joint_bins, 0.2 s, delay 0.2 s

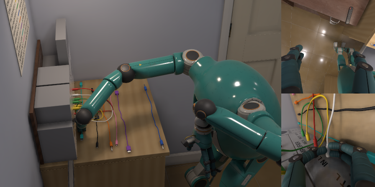R joints 106 42 -93 52 65 -103 -46, 631 -360 41, -8 -73 -68, 14 66 -73, 3, tips 0 -11 130, 12 8 130, -12 10 131. L joints 110 101 -54 123 -61 105 -35, 364 312 262, 0 0 -100, 0 -100 0, 126, tips 0 75 145, 12 -74 147, -12 -74 147. Torso joints 403. Base. Camera 980 1171 1305, -33 -74 -58, -91 42 -1

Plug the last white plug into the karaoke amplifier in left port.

128 127 128 125 128 129 126 0 128 128 128 128 128 128 128 128 128 128 128 128 128 128 128 128 255 128 128 128 128 128 128 128 128 128 128 128 128 128
